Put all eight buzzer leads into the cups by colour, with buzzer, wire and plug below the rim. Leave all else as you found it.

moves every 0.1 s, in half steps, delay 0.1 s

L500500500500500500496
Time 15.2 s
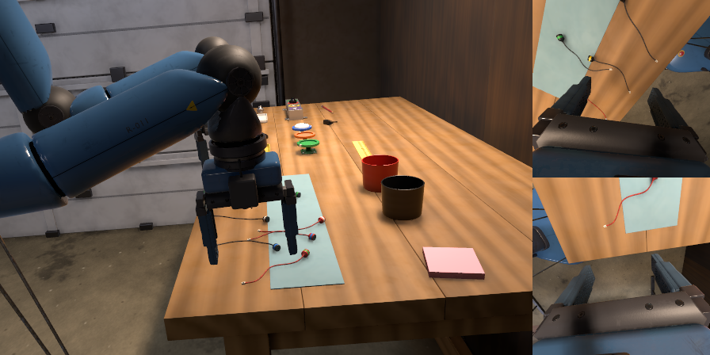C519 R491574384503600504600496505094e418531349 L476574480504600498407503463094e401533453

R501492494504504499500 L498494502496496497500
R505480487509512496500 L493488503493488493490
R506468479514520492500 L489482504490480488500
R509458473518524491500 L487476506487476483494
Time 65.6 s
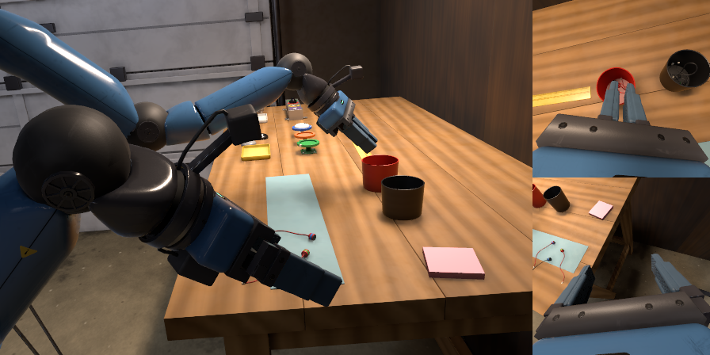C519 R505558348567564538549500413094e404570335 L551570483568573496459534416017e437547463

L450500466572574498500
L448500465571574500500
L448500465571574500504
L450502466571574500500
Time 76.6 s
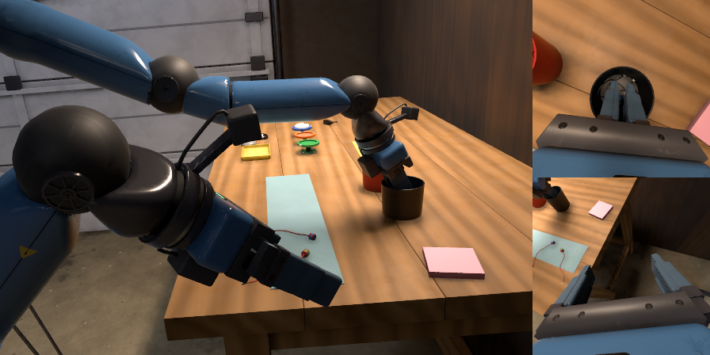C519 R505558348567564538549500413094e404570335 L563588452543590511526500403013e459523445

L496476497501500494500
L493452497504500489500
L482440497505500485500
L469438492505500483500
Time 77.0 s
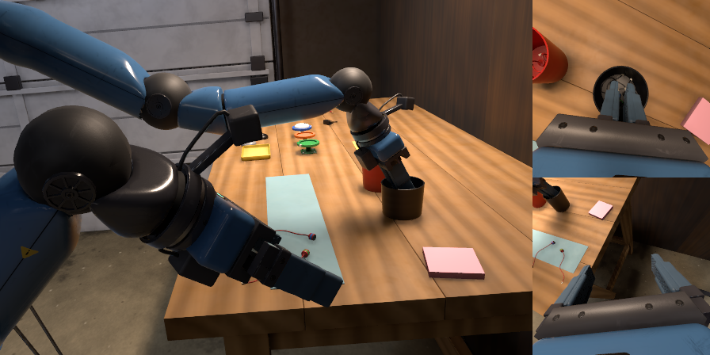C519 R505558348567564538549500413094e404570335 L561579452549586513526500403013e452534444

L455442489506500481506
L432468485503500484500
L408500480502502490510
L398514478503502493500
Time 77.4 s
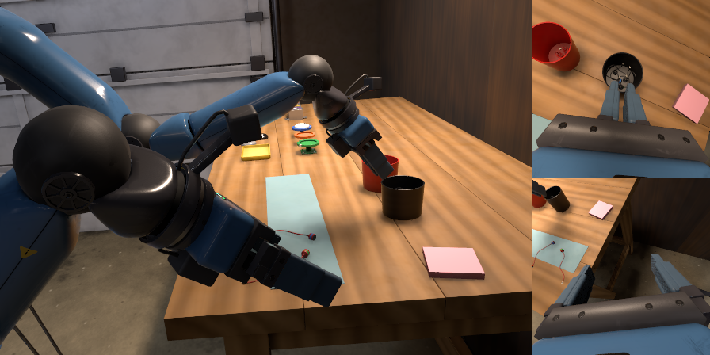C519 R505558348567564538550500413094e404570335 L546573448559580515525500403022e436551442

L396516478503502493505
L396516478502502492500
L396516478502502492504
L396516478502502492500
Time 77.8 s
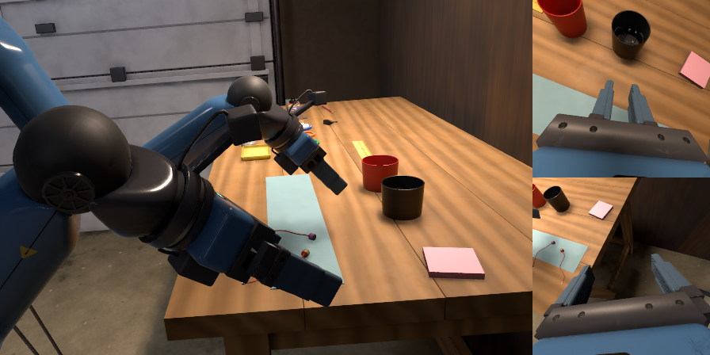C519 R505558348567564538550500413094e404570335 L523576443564576515524500403031e413564441

L396516478502502492504
L396516478503500493500
L399516476503500493504
L405516477501502494500
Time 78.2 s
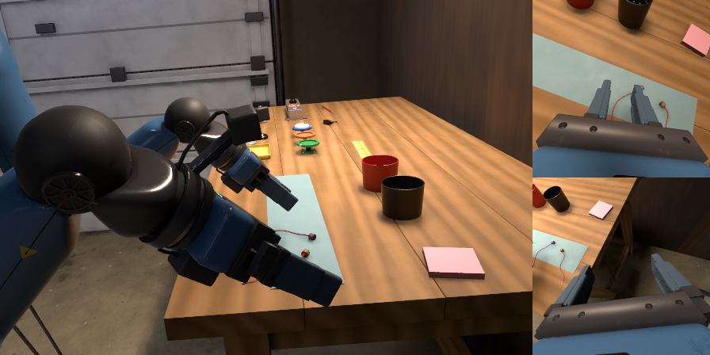C519 R505558348567564538550500413094e404570335 L500580439568571516523500403039e388571443

L414512481501502494500
L437510488
L463506493500500498500
L485502495
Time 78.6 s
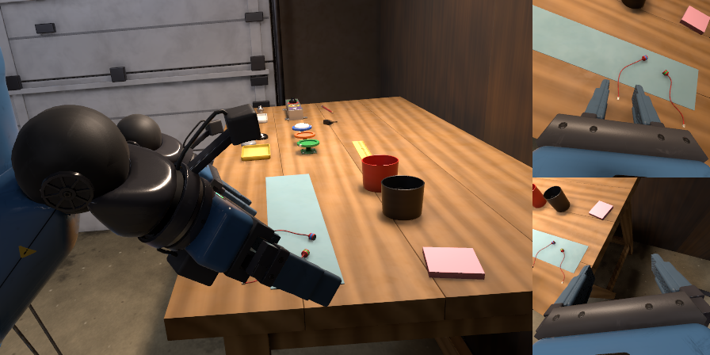C519 R505558348567564538549500413094e404570335 L486582436571569516522500402039e373571446

L496502499
L500500500
hold
L500502500500502498479
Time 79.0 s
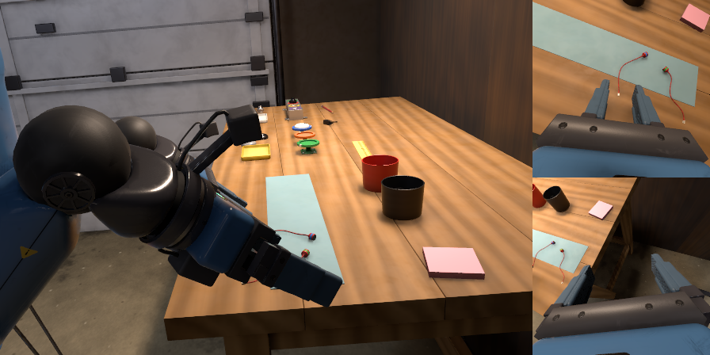C519 R505558348567564538549500413094e404570335 L485582435571569516522500402039e372571446

L504516501
L510532502
L511540504
L509536504
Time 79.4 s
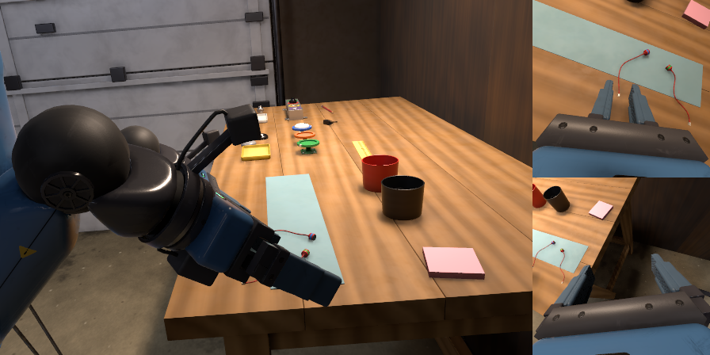C519 R505558348567564538549500413094e404570335 L487588436571568515521500402018e371571446

L506526501
L504516501
hold
hold
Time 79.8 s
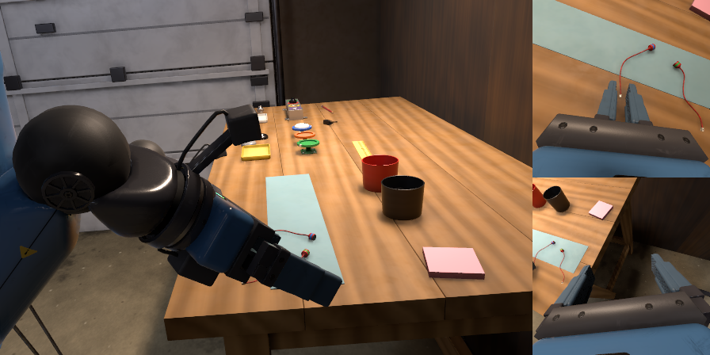C519 R505558348567564538549500413094e404570335 L488592436571568515521500402018e371571446

hold
L500502500500500500482
hold
hold
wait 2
